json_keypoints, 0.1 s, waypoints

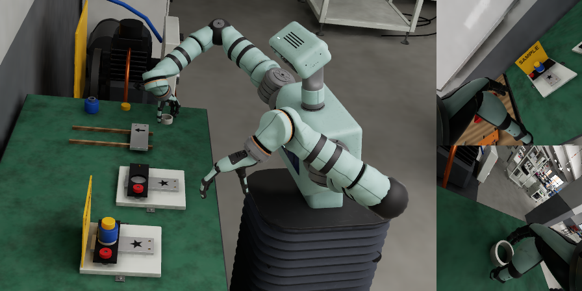R 404 -448 20, 0 0 -100, -77 -64 0, 62, tips 13 2 104, 18 76 106, 4 77 105. L 437 399 292, 0 0 -100, -100 0 0, 81, tips 13 10 103, 18 -89 104, 3 -90 105. Base. Camera 844 1564 1121, -27 -82 -50, -96 23 13
{"right": {"points": [403.6, -448.6, 140.1, 434.9, -421.7, 20.2, 372.2, -474.4, 20.0], "thumb": [12.7, 2.0, 104.5], "index": [18.1, 76.4, 105.8], "middle": [3.7, 76.5, 105.4]}, "left": {"points": [436.9, 398.9, 411.7, 386.9, 398.6, 291.6, 487.5, 398.8, 291.8], "thumb": [12.7, 10.3, 103.3], "index": [17.8, -89.1, 104.3], "middle": [3.4, -89.5, 105.2]}, "base": [0.0, 0.0, 0.000]}

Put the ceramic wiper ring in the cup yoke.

{"right": {"points": [403.4, -448.1, 140.2, 425.9, -429.4, 20.2, 381.1, -466.8, 20.2], "thumb": [12.7, 15.1, 104.5], "index": [18.1, 65.6, 105.8], "middle": [3.7, 63.6, 105.4]}, "left": {"points": [437.3, 399.0, 411.6, 386.8, 398.9, 291.7, 487.4, 399.0, 291.6]}, "base": [-0.1, 0.0, 0.000]}
